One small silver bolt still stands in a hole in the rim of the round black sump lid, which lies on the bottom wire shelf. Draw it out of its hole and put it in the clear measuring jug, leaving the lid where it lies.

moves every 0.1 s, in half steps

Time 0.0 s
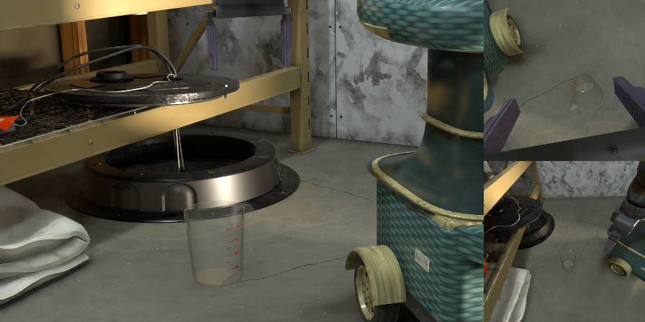C515 R505543584500600501402500481110e538413579

hold
R498500508498508504500
R495502522494522512500
R493506538492530514500
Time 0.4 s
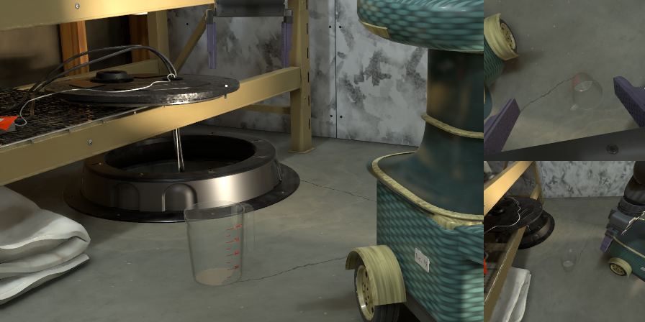C515 R504543587494600498401494491110e538413582

R494508552492530514500
R492508560492530514500
R492506564491532516500
R494506564491534516500
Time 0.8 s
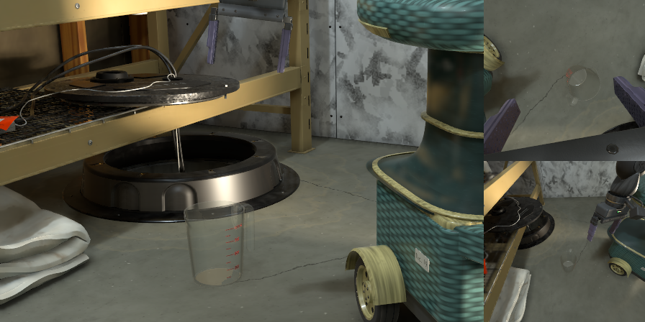C515 R503545598484599495402485512110e537413601

R492506566491534516500
R492504564493532516500
R492504566493532516500
R494504566491534516500
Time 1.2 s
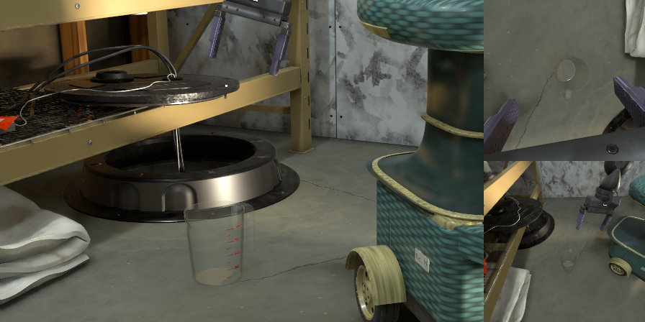C515 R501546614469595495412474539110e541416625

R494504568491534518500
R492504568491532518500
R492504568491532516500
R494504568491534516500
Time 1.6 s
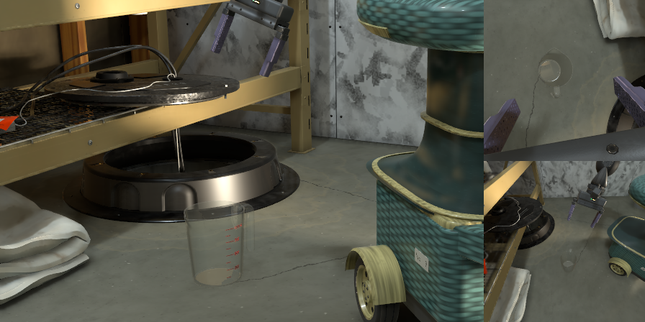C515 R500547629457590498428467561110e550422647

R496502568493534516500
R494502566493532516500
R494504570493532516492e546536562
R494504572491534518500e548538560
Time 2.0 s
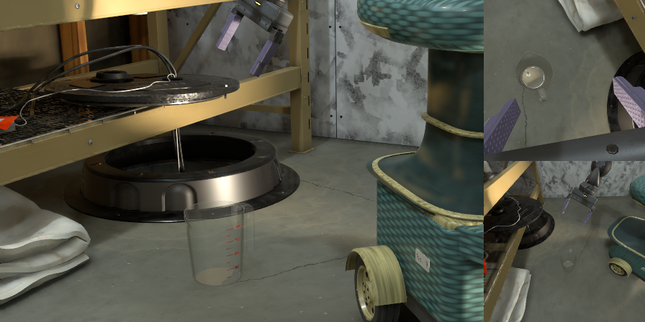C515 R499548643447584505450464578102e560429662

R496502572491534518486e552540558
R496504572493534516500e552542554
R496504570493534516494e550542548
R496504570493532516500
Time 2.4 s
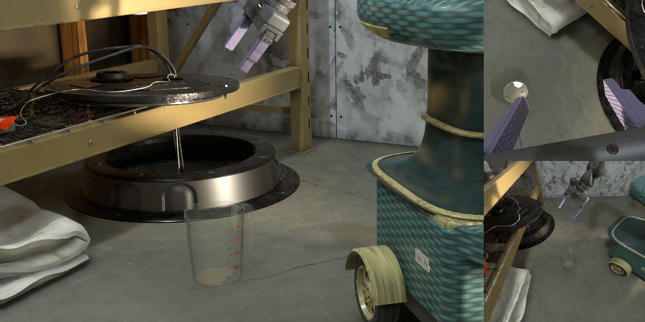C515 R498549658439578514476465590089e571438673

R496502570493532516493
R494504568491532516500
R496504568491534518493
R496504570493534518500
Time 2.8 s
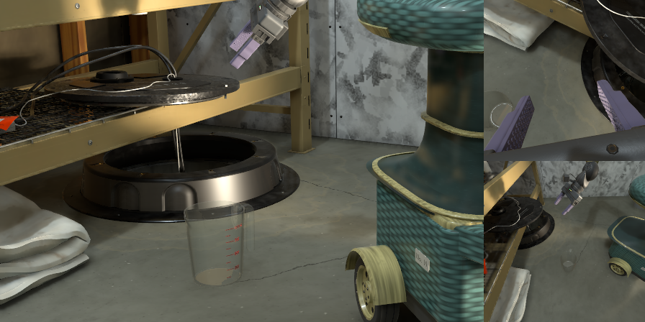C515 R497550672435572523499469595075e580447681

R498506570493534516493
R496506570493534516500
R496506570493532516493
R496506570491532516500
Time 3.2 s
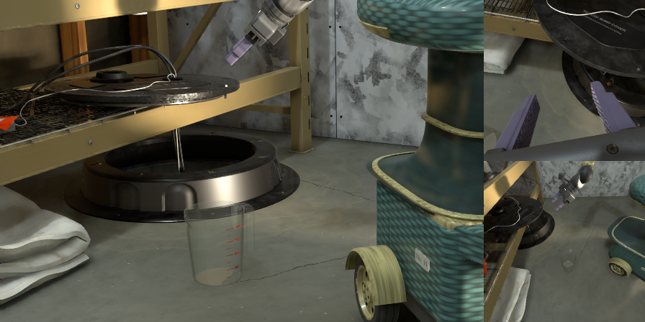C515 R497551687434566535526476594061e587457686

R498508572491534516493e523540515
R496510570493534516500e514542514
R496510568493532516494e512546512
R496510568493532516500e508546510
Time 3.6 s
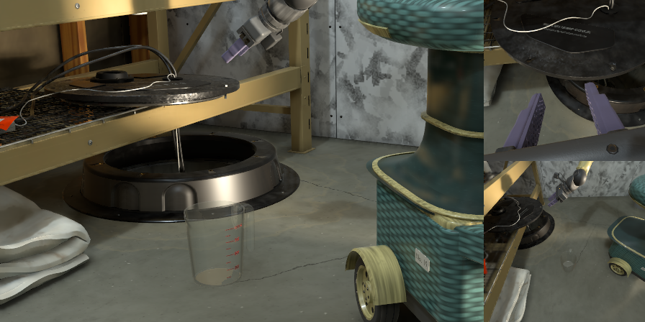C515 R496554704437560549553488584048e591466689

R496512570493534516500
R494516572493534516500
R495522580491534516500
R491528584492530514500
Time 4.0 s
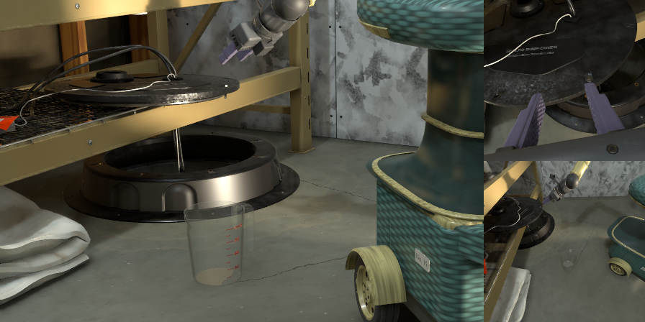C515 R495557718442557559571499570048e591477691

R485532583494522512497
R484532569496514508497
R488528550
R491516526
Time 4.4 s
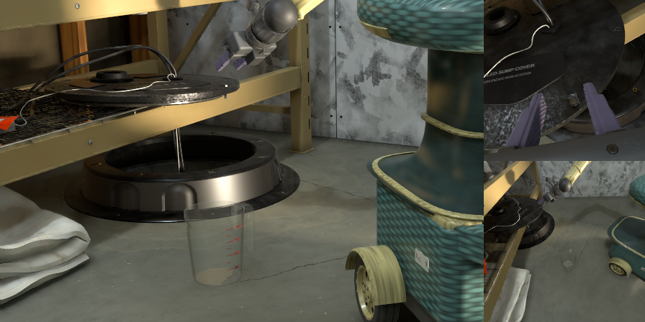C515 R492564733446555564579506562045e588487691

R494506510502500500500
hold
hold
R500498498
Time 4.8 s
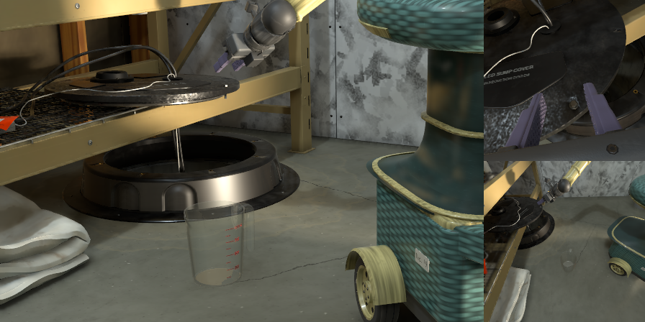C515 R491565734446555564579505562045e587488691

hold
R500500502500500500493
R498508512
R495518518500500500488
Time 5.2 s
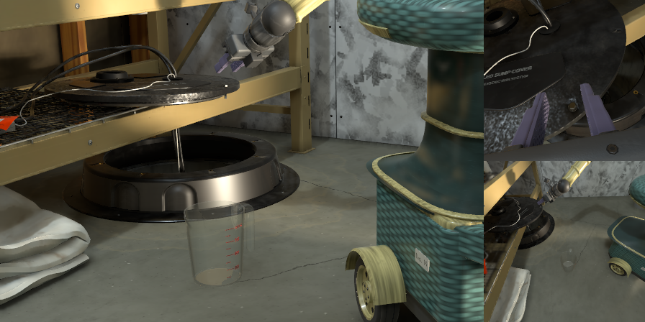C515 R491566735446555564579505562038e587489691

R493526516
R492528512500500498496
R496526506
R498520502
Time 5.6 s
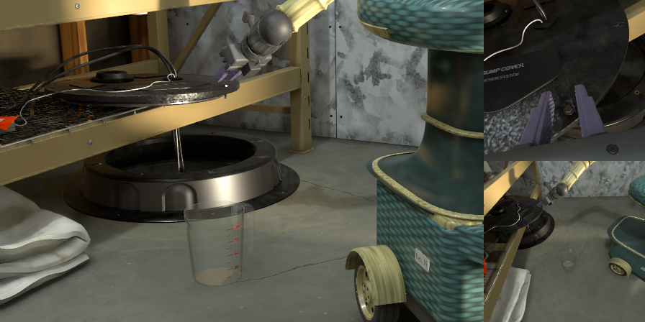C515 R490572738447555564579504562026e584493690

R498518500
R498512500
R500506500
hold
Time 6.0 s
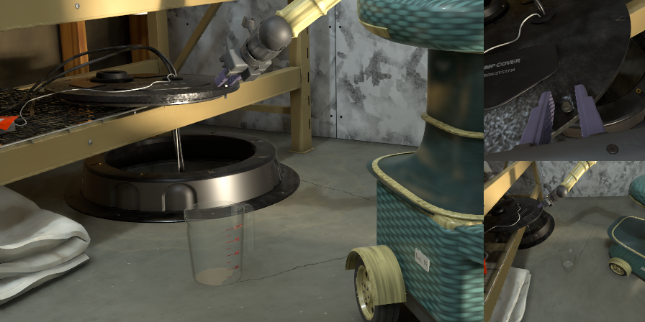C515 R489574738447555564579504562026e584496690

hold
R500498500500502500474
hold
hold
hold
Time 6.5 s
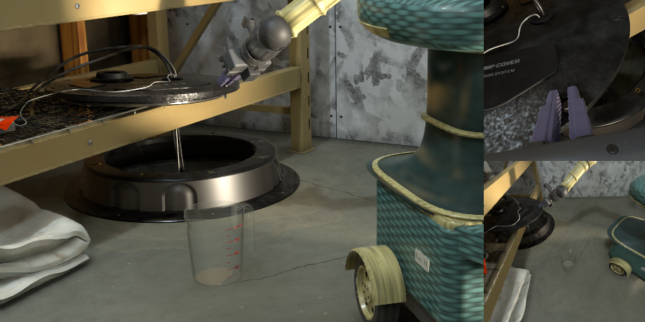C515 R489574738447555564579504561010e583496690

hold
hold
R500490500
R502478500
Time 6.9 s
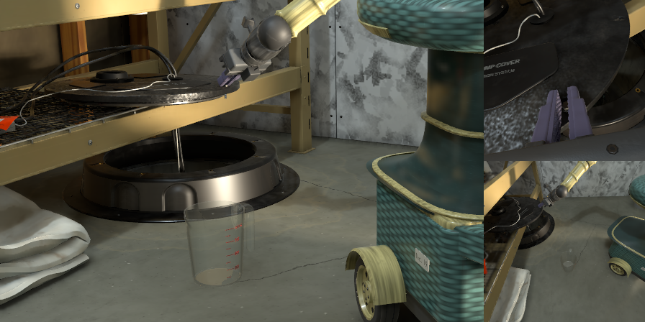C515 R489574738447555564579504561010e584496690

R502470500
R500466500
R500462498
R500458496e502460502
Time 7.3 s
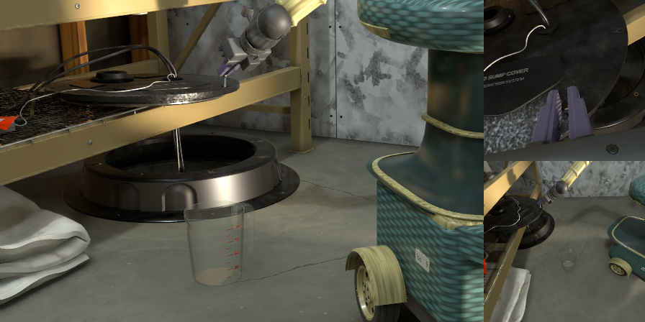C515 R489567737447555564579504561010e584490690

R499458478500498500500
R498460454
R495472426500496498500
R491490402500492496500
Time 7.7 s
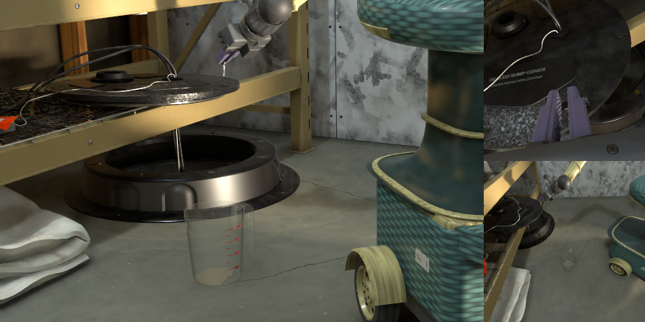C515 R489559728446556563578504562010e585482690

R488504390500488496500
R486512386500486496500e480502497
R486520386500484494500e472506495
R486524386500482494500e466512493
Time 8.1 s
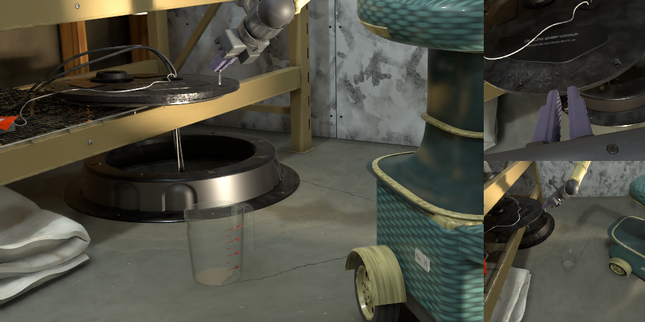C515 R486561704442557558571501570010e581482690

R488528390498482496500
R488530390498484496500
R488536390498484496500
R488538392498484496500
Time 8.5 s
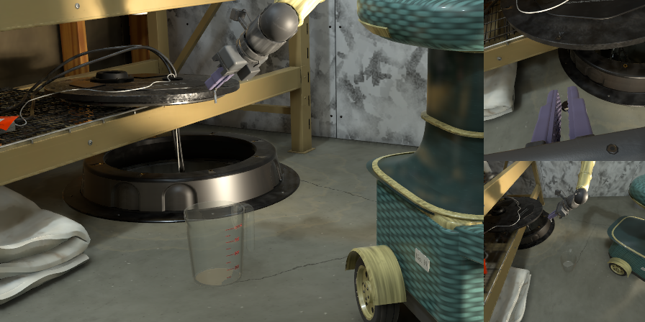C515 R484568681437560550562500578010e574488688

R488544394494486490500
R490550394489486484500
R492556394485484478500e435516472
R494562396483484475500
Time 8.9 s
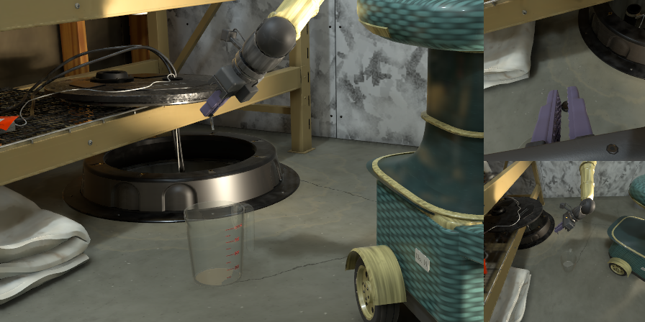C515 R482577661438567540555500584010e562494683

R497566402483486473500
R497570408485490472500
R497570420487492476500
R498570432489494482500
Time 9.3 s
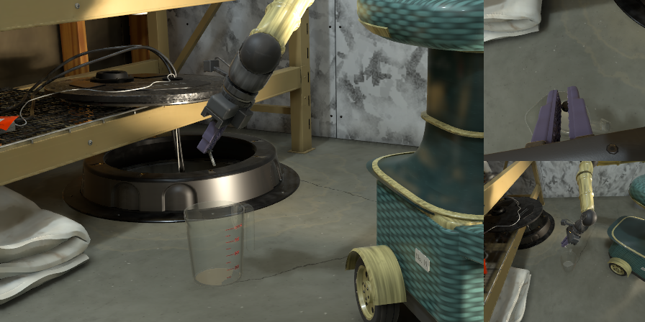C515 R481593638451583526546500589010e548500675

R498556452494498490500
R499540472498500496500
R500520488
R500506496
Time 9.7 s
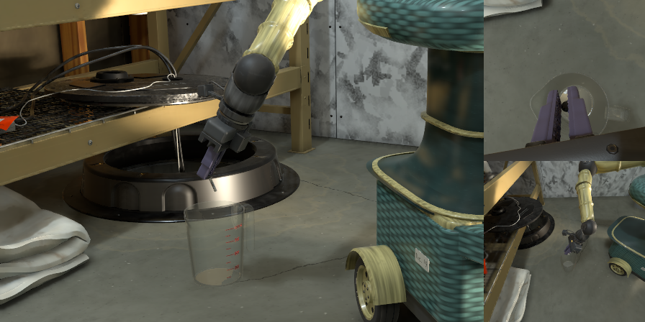C515 R481603632455586523545500589010e544507671

hold
hold
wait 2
R498498498
hold
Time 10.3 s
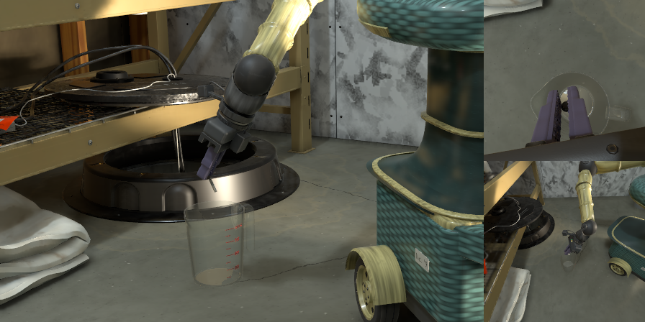C515 R481603631455586523545500589010e544507671

hold
R500498500
R500498502
R500502502
R500516500500500498500
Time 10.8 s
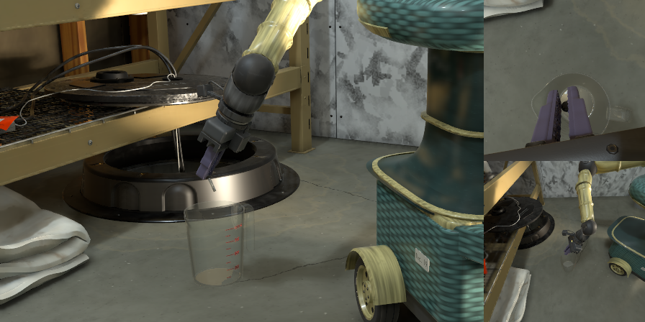C515 R480602631455586523545500589010e544507671

R500532500498500494500
R500548500494500486500
R502560498489500478500
R504570498485500472500
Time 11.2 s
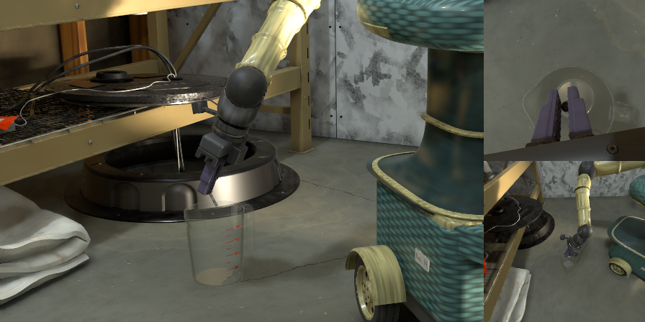C515 R480612631463591519545500589010e541510668

R506574498485498470500
R504572498485500474500
R504568496487500478500
R504558498494500486500
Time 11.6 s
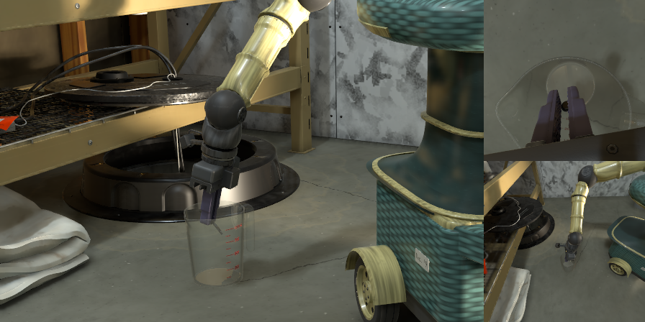C515 R481626631480597510545500589010e536516661

R502546500498500494500
R500532498
R500524500500500500514
R500512502
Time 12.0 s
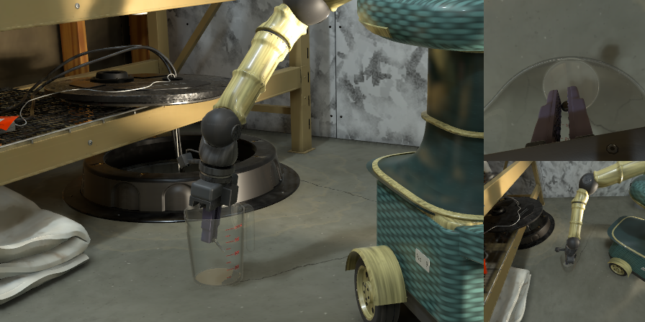C515 R481635630485598508545500589010e535521657

R502504504
hold
R500498502
hold
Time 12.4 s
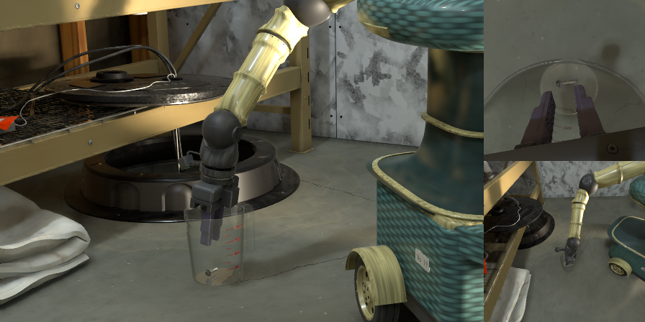C515 R482636631485598508545500589024e535522657

hold
R500500496
hold
R500498498
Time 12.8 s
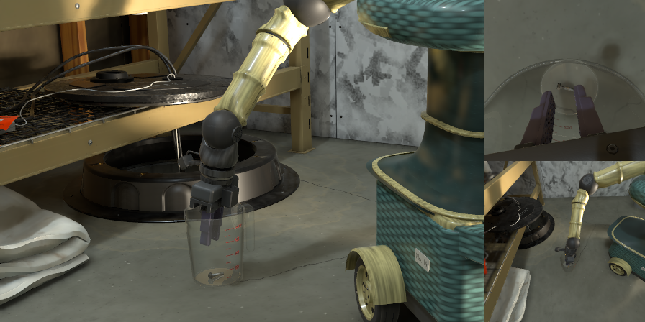C515 R482636631485598508545500589024e535522657

R500486502
R500470502500500502500
R498450500502500506500
R498436500506500512500
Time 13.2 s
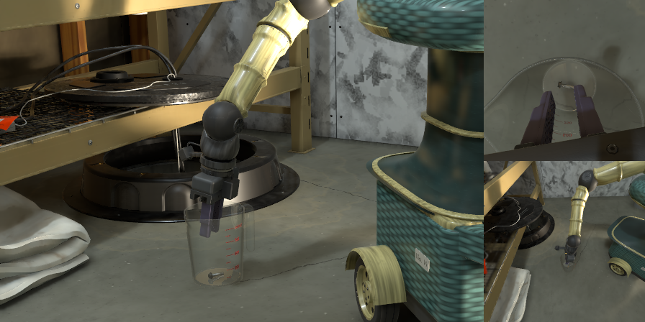C515 R482631631483598509545500589024e536517660

R498430502511500520500
R498430502515500528500
R496432502515500530500
R498432500515500530527
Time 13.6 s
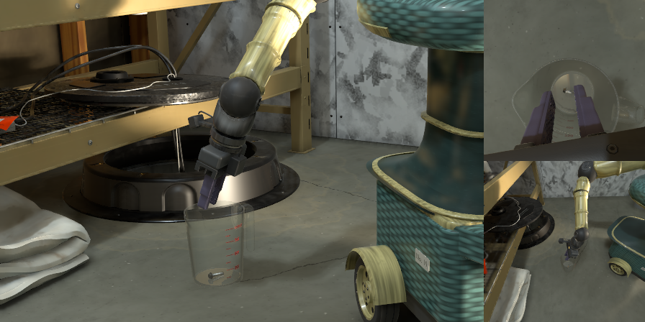C515 R481617631468593516545500589024e540511667

R500432500515500530500
R502432500515502530540
R508434496515502530540
R512438494513500526540
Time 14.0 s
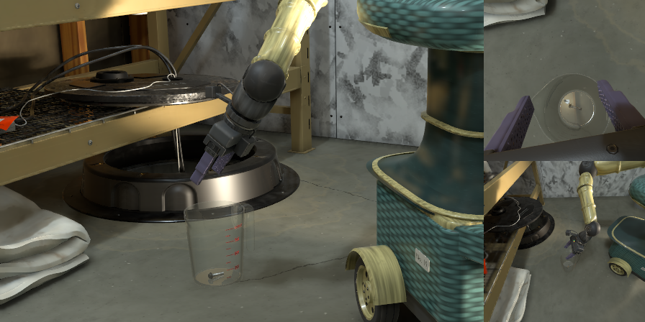C515 R482601631447580527545500589086e545509671

R516450493509500518524
R518464493504500510500
R512482494
R504494498502500500500
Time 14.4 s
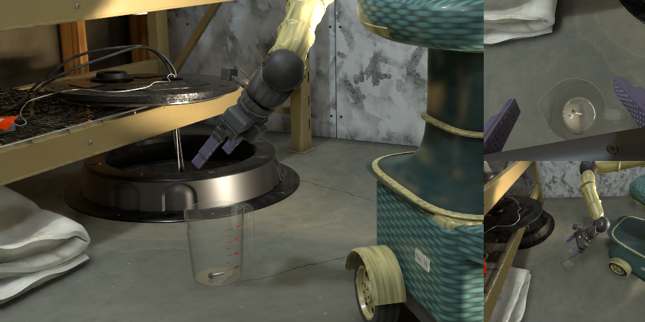C515 R485593629440574530545501589110e548508673

hold
hold
hold
hold
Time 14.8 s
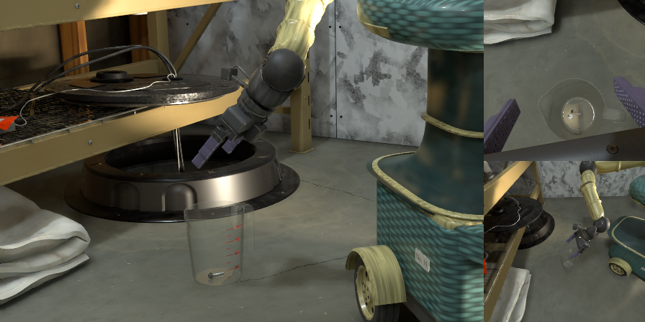C515 R485593629440574530545500589110e547508672

R502500500
R502500500
hold
R500500500
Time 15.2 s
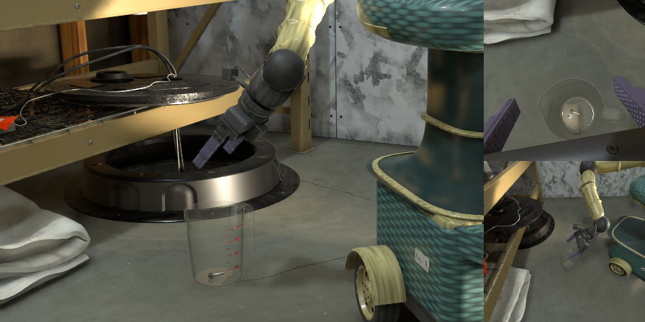C515 R485593629440574530545500589110e548508673

R500500498
hold
hold
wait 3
R500500502
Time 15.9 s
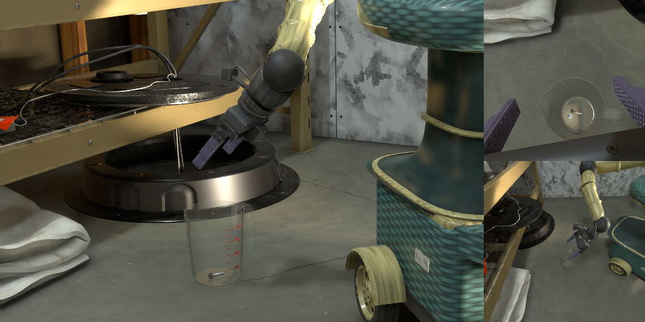C515 R485593629440574530545500589110e547508673

hold
hold
